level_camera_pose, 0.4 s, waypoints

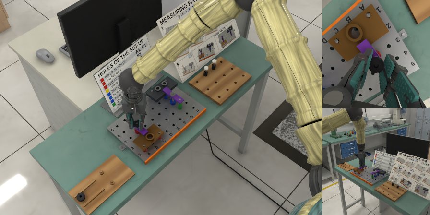R -123 1122 801, -1 100 0, -99 -1 13, 25. Camera 1212, -2 79 61, 100 3 0
R469781450499600500401499513025

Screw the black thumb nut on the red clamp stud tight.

R469781450499600500449499586000
